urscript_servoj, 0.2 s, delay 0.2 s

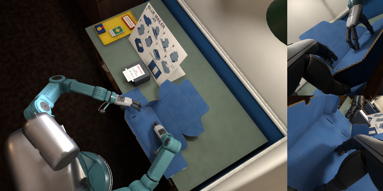R joints 63 14 -33 73 66 -86 -52, 591 -78 15, 3 2 -100, 11 99 3, 96, tips 15 -10 123, 21 103 125, 4 103 125. L joints 39 45 -38 124 37 -48 28, 529 115 53, 29 -35 -89, -78 45 -43, 65, tips 15 -6 124, 21 -86 126, 4 -86 125. Torso joints 203. Base. Camera 339 -324 1407, 20 33 -92, 87 -49 1
servoj([1.1078, 0.2431, -0.5771, 1.2695, 1.1578, -1.5053, -0.9079]) # right
rq_move(0) # right
set_thumb([0.015, -0.010, 0.123]) # right
set_index([0.021, 0.103, 0.125]) # right
set_middle([0.004, 0.103, 0.125]) # right
servoj([0.6798, 0.7883, -0.6609, 2.1604, 0.6470, -0.8293, 0.4912]) # left
rq_move(81) # left
set_thumb([0.015, -0.006, 0.124]) # left
set_index([0.021, -0.086, 0.126]) # left
set_middle([0.004, -0.086, 0.125]) # left
set_torso([0.203])
set_base([0.000, 0.000, 0.0000])

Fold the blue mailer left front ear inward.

servoj([1.0957, 0.2437, -0.5804, 1.2529, 1.1552, -1.4986, -0.9221]) # right
rq_move(34) # right
set_thumb([0.015, -0.003, 0.124]) # right
set_middle([0.005, 0.094, 0.127]) # right
servoj([0.8503, 0.5955, -0.7253, 1.9641, 0.7768, -0.9633, 0.5220]) # left
rq_move(86) # left
set_thumb([0.016, -0.008, 0.124]) # left
set_base([0.000, 0.000, -0.0001])
